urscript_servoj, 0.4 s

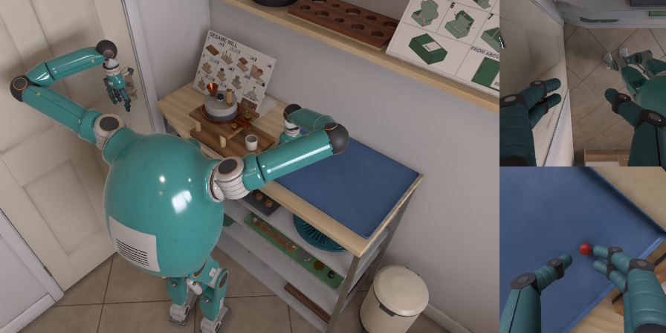R joints 105 76 -105 111 -80 66 121, 431 -277 55, 0 0 -100, -34 94 0, 28, tips 0 -23 146, 12 22 147, -12 22 147. L joints 102 119 -69 132 -59 99 -71, 249 380 241, -1 0 -100, -33 -94 0, 59, tips 0 39 145, 12 -37 146, -12 -38 146. Torso joints 479. Base. Camera -655 -622 1198, 62 30 -73, 43 -90 0
servoj([1.8392, 1.3252, -1.8381, 1.9339, -1.3879, 1.1572, 2.1119]) # right
rq_move(199) # right
set_thumb([0.000, -0.023, 0.146]) # right
set_index([0.012, 0.022, 0.147]) # right
set_middle([-0.012, 0.022, 0.147]) # right
servoj([1.7853, 2.0801, -1.2031, 2.3018, -1.0330, 1.7232, -1.2394]) # left
rq_move(135) # left
set_thumb([0.000, 0.039, 0.145]) # left
set_index([0.012, -0.037, 0.146]) # left
set_middle([-0.012, -0.038, 0.146]) # left
set_torso([0.479])
set_base([0.000, 0.000, 0.0000])

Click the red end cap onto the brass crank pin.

servoj([1.7781, 1.2898, -1.8526, 1.9221, -1.4428, 1.0987, 2.1370]) # right
rq_move(198) # right
set_thumb([0.000, -0.024, 0.146]) # right
set_middle([-0.012, 0.021, 0.147]) # right
servoj([1.7855, 2.0809, -1.2028, 2.3023, -1.0325, 1.7233, -1.2396]) # left
rq_move(133) # left
set_index([0.012, -0.038, 0.146]) # left
